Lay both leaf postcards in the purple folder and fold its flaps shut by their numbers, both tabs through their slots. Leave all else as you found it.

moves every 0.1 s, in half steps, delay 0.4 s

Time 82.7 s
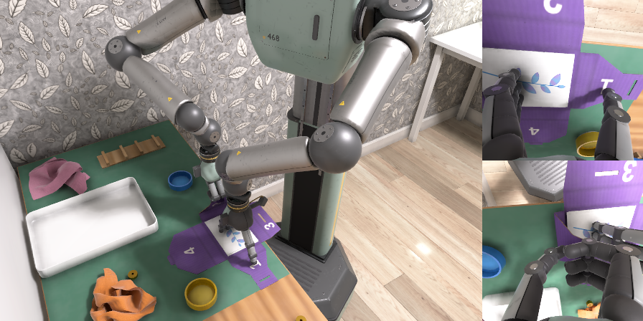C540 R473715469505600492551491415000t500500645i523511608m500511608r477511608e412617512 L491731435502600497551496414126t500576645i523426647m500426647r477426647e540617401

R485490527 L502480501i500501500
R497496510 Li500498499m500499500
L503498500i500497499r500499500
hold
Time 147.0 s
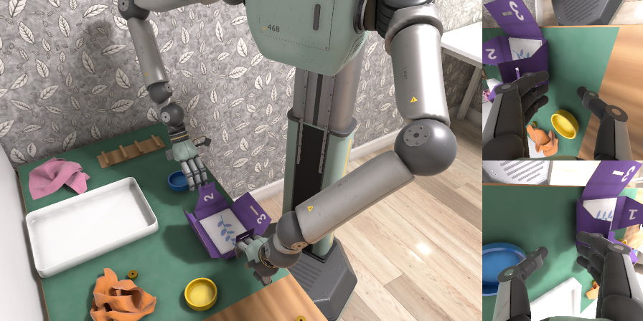C540 R455719486528584453543446428046t500467645i523531646m500531646r477530646e411603566 L499720408472584547542555428046t500532645i523469646m500469647r477469646e575607386

R520492470497500497500 L471494554503500503500
R519496471495500496500 L474500553504500501500
R520500470494500498500 L476506548504500501500
R521506468496500499500 L479516540505500504500
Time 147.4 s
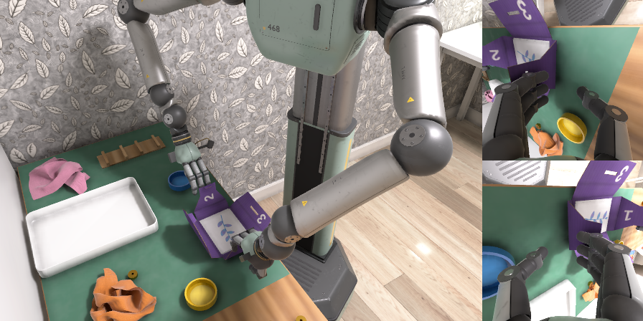C540 R458718480528584453543445428046t500467645i523531646m500531646r477530646e410604563 L496719414472584547542555428046t500532645i523469646m500469647r477469646e573607387

R521510468497500497500 L480522536
R521514468 L486526530
R519516474 L487524525
R516518477 L490518521491500495500
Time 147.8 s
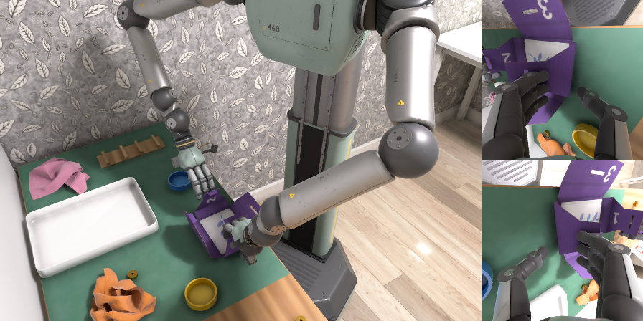C540 R462718474530582451542442430046t500467645i523531646m500531646r477530646e410608559 L490720425472582550541557429046t500532645i523469646m500469647r477469646e569610389

R515518479 L493512518481500489500
R514516480505502504500 L494508513475500487500
R513512485509500508500 L497506510476500488500
R510508488512500507500e498508462 L499502507482500490500
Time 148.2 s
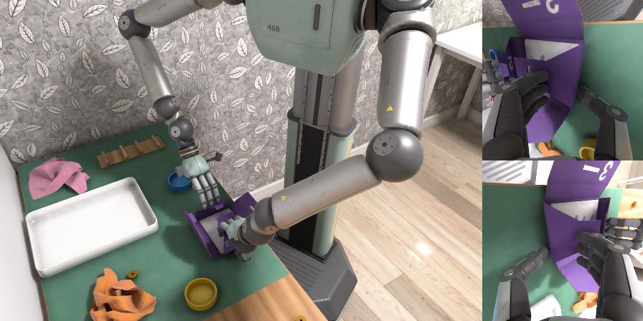C540 R466721467531581450541441430046t500467645i523531646m500531646r477530646e411613554 L486726431471582550541558430046t500533645i523469646m500469647r477469646e565615392

R506504490512500507500 L500500503490500494500
R505500491510500506500t500501499 L500498503494500498500
R505496494508500506500 L502498504
R505496497505500504500
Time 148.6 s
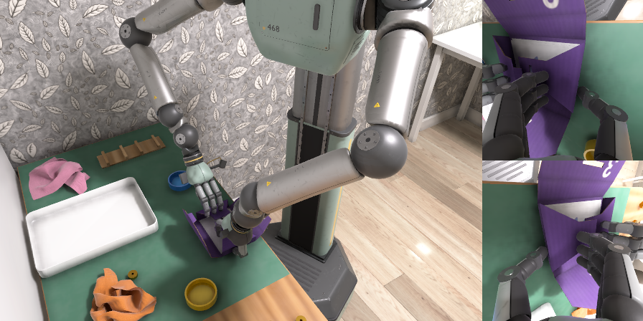C540 R469725463528584453543446428047t500467645i523531646m500531646r477530646e413618548 L485728433479591536545542421046t500533645i523469646m500469647r477469646e559615394

Rt500502500
hold
hold
Lt500499501
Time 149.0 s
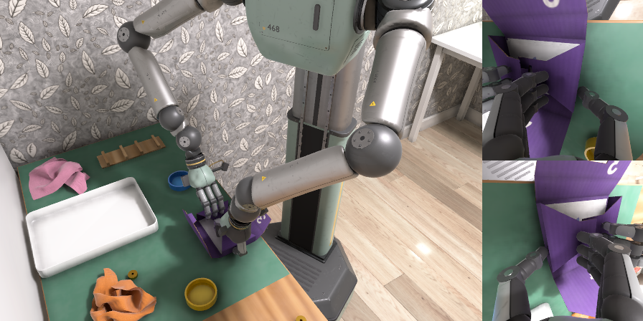C540 R469725462524588459545453424047t500467645i523531646m500531646r477530646e412619543 L484728434481593532546538420046t500533645i523469646m500469647r477469646e556614394

hold
hold
R504498501
Rt500502500
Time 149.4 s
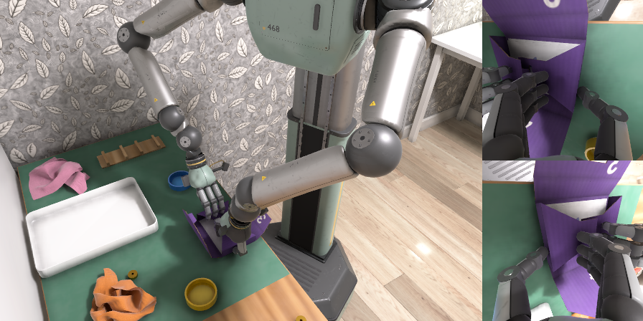C540 R469725462524588460545453424046t500467645i523531646m500531646r477530646e412619542 L484728434481593532546538420047t500533645i523469646m500469647r477469646e556614394

hold
Lt500499499
hold
hold
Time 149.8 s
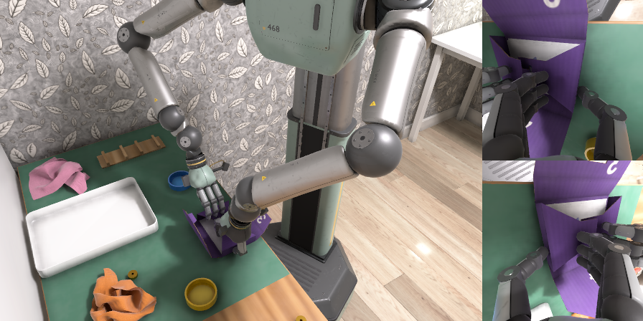C540 R469725462524588460545453424046t500467645i523531646m500531646r477530646e412619542 L484728434481593532546538420046t500533646i523469646m500469647r477469646e556614394

Rt500501500
R502500501 L503498500
R502502501503500503500
R502502501507500504500 Lt500499500
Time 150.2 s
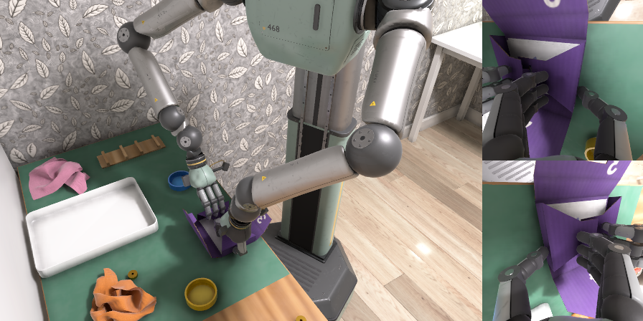C540 R469725462524588460545453424045t500468645i523531646m500531646r477530646e412619542 L484728434481593532546538420046t500533645i523469646m500469647r477469646e556614394

R503502497510500506500t500499500
R501502498510500506500
R503500500506500505500
hold
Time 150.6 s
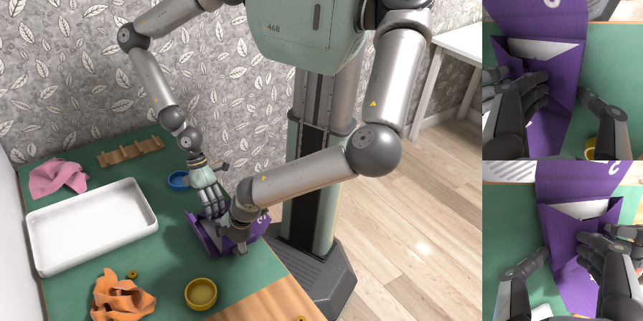C540 R470725462524589461545454423045t500468645i523531646m500531646r477530646e412619542 L485728434481593533546538420046t500533645i523469646m500469647r477469646e556614394

L502500501
Lt500501500
hold
hold
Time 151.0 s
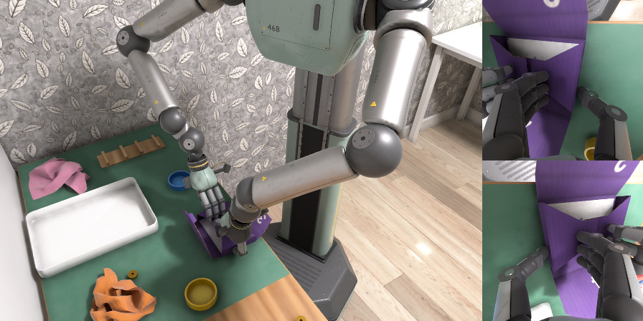C540 R470726462520592466547460421046t500468645i523531646m500531646r477530646e413620538 L485728433481593533546538420046t500532645i523469646m500469647r477469646e556614394

hold
R500500500
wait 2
R502498501
hold
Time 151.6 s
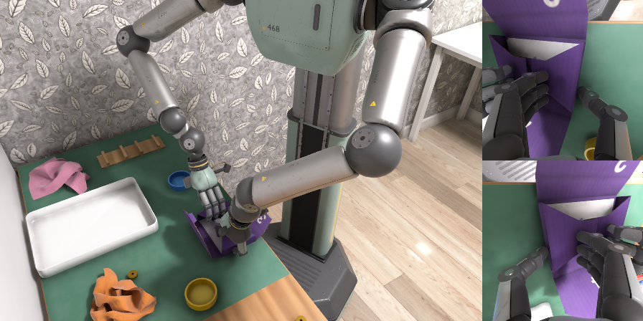C540 R470726462520592466547461421046t500467645i523531646m500531646r477530646e413620537 L484728433481593533546538420046t500533645i523469646m500469647r477469646e556614394

R503500500502500501500
R504502498506500502500 L502496501497500497500e489492501
R505502497509500505500 Le486492501
R504504495510500506500
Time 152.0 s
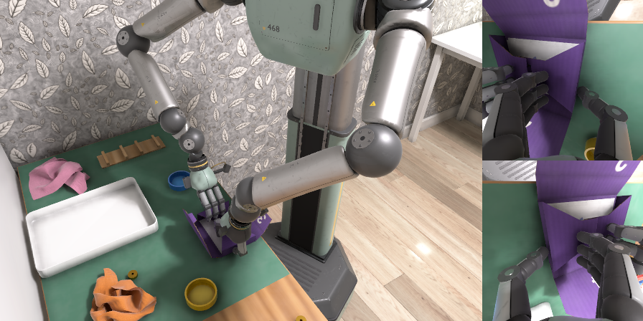C540 R469726462520592466547461421046t500467645i523531646m500531646r477530646e413620538 L484728433481593533546538420046t500533645i523469646m500469647r477469646e556614394

R504504498510500506500
hold
R502500501 L503496500
L504492498
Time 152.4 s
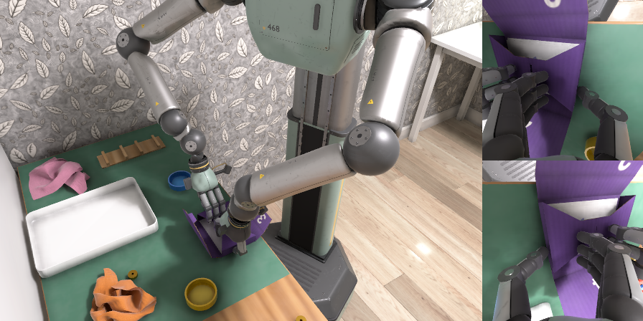C540 R470727461518594470548465419046t500467645i523531646m500531646r477530646e413620535 L484727434482593531547536419046t500533645i523469646m500469647r477469646e555613394

R500496503 L504488495
R499490504m500499500 L504488495
R499484504 L505490497
R499482507
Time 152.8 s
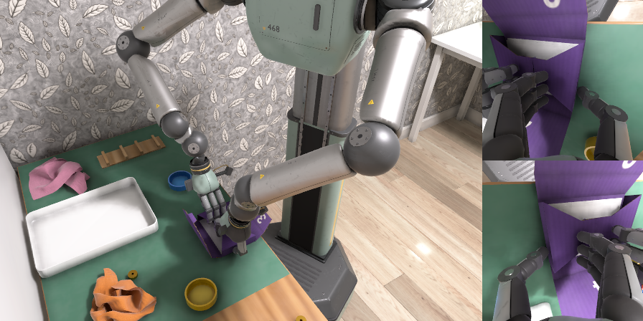C540 R470727461516595474548469418046t500467645i523531646m500532647r477530646e414621531 L485727433482593531547536419046t500533645i523469646m500469647r477469646e555613394

R499486507
hold
L502498501
hold
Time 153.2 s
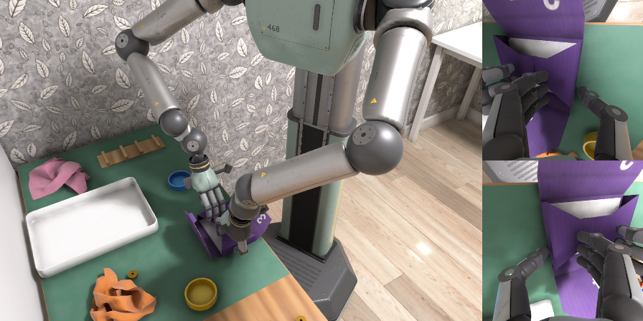C540 R469725462516595474549469418046t500467645i523531646m500531647r477530646e413620532 L485725432482593531547536419046t500533645i523469646m500469647r477469646e556612393

hold
R500476497500496500500 L510482506499492502500
R498450490500492500500 L521466510500482503500
R494424485500486500500 L531460513502472504500
R494406479500480500500e477452481 L540462518502464504500
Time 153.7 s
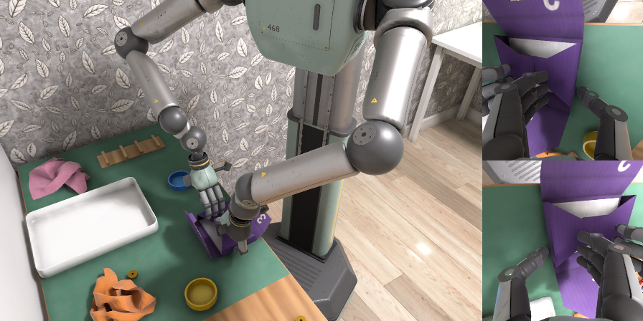C540 R469724463516595474549469418046t500467645i523531646m500531647r477530646e412619533 L485725432482593531547536419046t500533645i523469646m500469647r477469646e556611393

R486416470500474500500e479452472 L542472522502460504500
R474436460500468500500e485460464 L542484522502458504500
R460464448501460498500e492472457 L540494521502458504500
R449482436501454498500e498478443 L542496522502458504500
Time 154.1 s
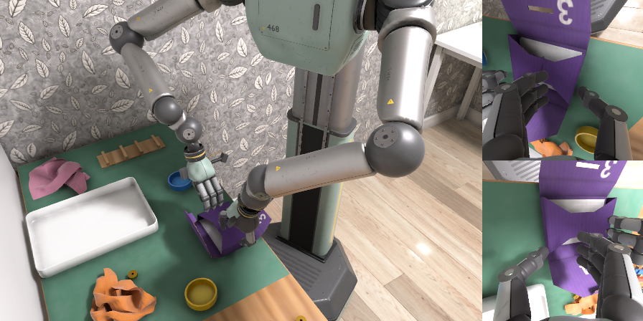C540 R467712460519595475555469423046t500467645i523531646m500531647r477530646e410615533 L489718434476593528558537428046t500533645i523469646m500469647r477469646e564610390

R446494434501452498500e504482433 L540496521502460504500
R446496434498450499500e510484425 L540498521502460504500
R453498435498448499500e516482415 L542498522502458504500
R463498441500450500500 L543498523502458504500
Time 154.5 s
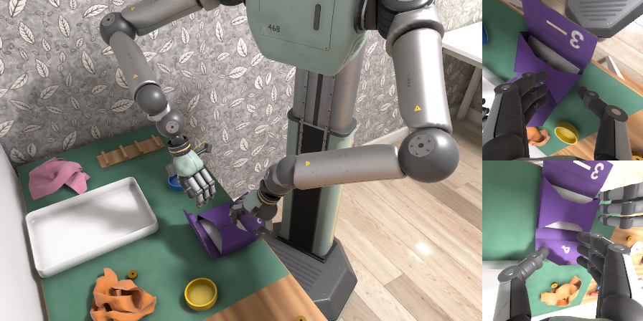C540 R461700451525595481573468440046t500467645i523531646m500531647r477530646e407606526 L498716438466592519577539449046t500533645i523469646m500469647r477469646e579613389

R480496446500450500500 L543498523502458504500e546518517
R493498452498448499500 L542498522502460504500
R505498457498448499500 L540498521502460504500
R512500463500450500500 L540498521500458503500
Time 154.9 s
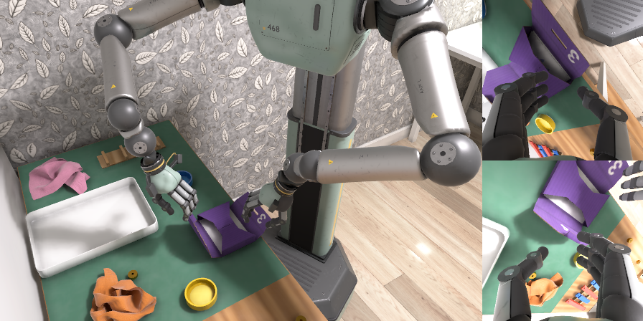C540 R449700436532594491590467471046t500467645i523531646m500531647r477530646e408602511 L507715442459591509588541475046t500533645i523469646m500469647r477469646e591617391

R514504465500450500500 L540500523500458503500
R513514469500454500500 L539504522502460504500e519524521
R510530472500462500500 L536510520502462504500
R506550477500468500500 L533518517500464503500e500540531
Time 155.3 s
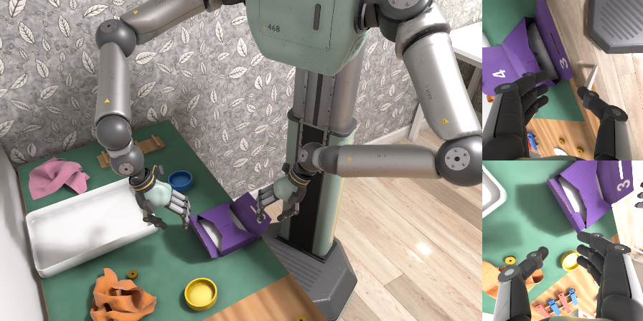C540 R448700426534594503594466507046t500467645i523531646m500531647r477530646e415599493 L515715446456590496590544504046t500533645i523469646m500469647r477469646e601621395

R501574483500478500500 L530536514500470503500e502546541
R497592487499484502500e613560446 L527552515499474502500
R494582492497490500500e613566461 L518552510497480503500
R492560491497494500500 L512544507499488502500
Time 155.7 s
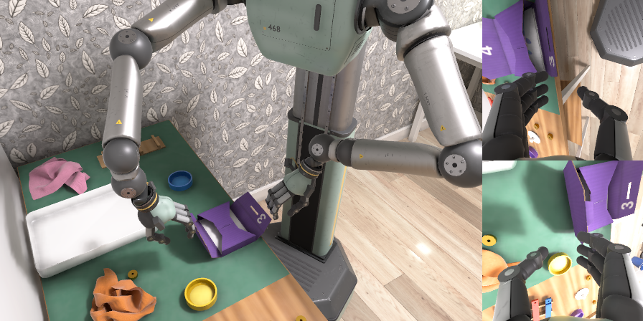C540 R450705419532594514586465536046t500467645i523531646m500531647r477530646e428598475 L524717451457589485584545530046t500533645i523469646m500469647r477469646e606627401

R495528493497496503500 L505524504499494502500
hold
L499498504500500500500
hold
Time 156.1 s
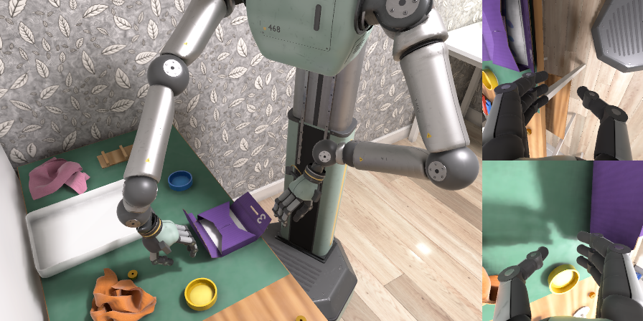C540 R450723416531593518581464546046t500467645i523531646m500531647r477530646e451610464 L529727453459588477577547543046t500533645i523469646m500469647r477469646e604637409

hold
hold
hold
R502496507
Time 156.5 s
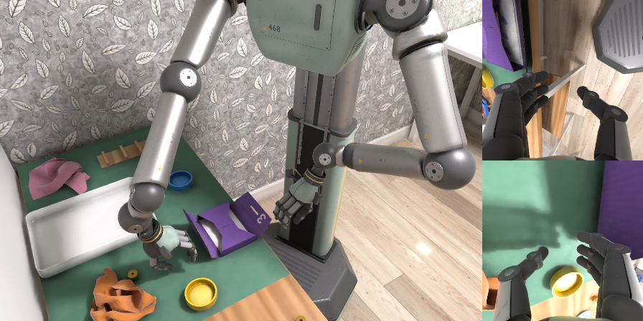C540 R449725415529594518581466548046t500467645i523531646m500531647r477530646e458615463 L529729453459588477576547545046t500533645i523469646m500469647r477469646e604638410

R501494508 L499500504
hold
hold
hold
R513508516497502503500 L494498501
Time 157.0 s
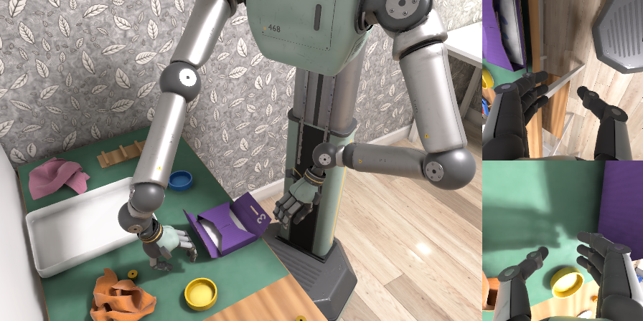C540 R449725415529594518581466548046t500467645i523531646m500531647r477530646e457615463 L529729453459588477576547545046t500533645i523469646m500469647r477469646e604638410

R524516525495500509500e446492520 L487498497
R528512526494498510500 L484498494
R529506519493498512500 L487498497
R529508519493500512500 L488494498
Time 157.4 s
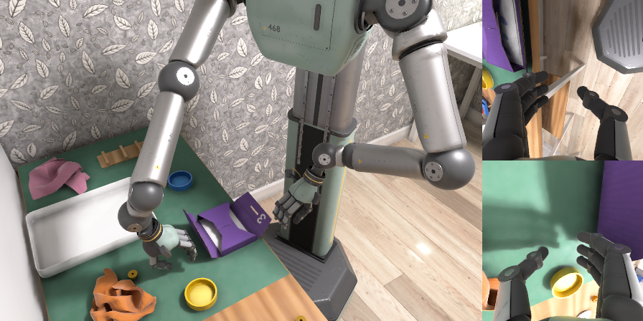C540 R449725416529594518581466548046t500467645i523531646m500531647r477530646e457614463 L529729453459588477576547545046t500533645i523469646m500469647r477469646e604638410

R528508516495500509500 L482480493
R521504512496500505500 L475470487
R515500510 L469468482
R512498510 L470474483
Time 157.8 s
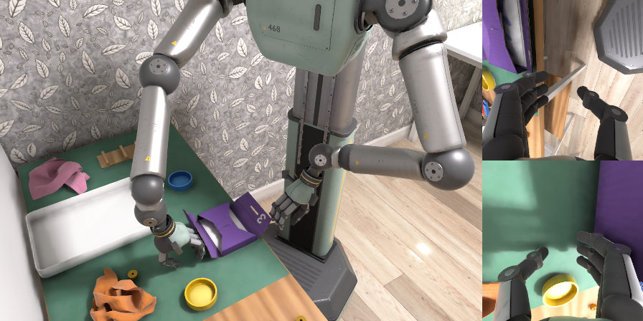C540 R454728420522597513583474549046t500467645i523531646m500531647r477530646e443612470 L526729452460588477576547545046t500533645i523469646m500469647r477469646e604638410

R511496509 L478482492501500498500
R511494509 L487490497503500497500i500499501
R512492510 L482494493502500494500
R514492512 L475498489502500494500
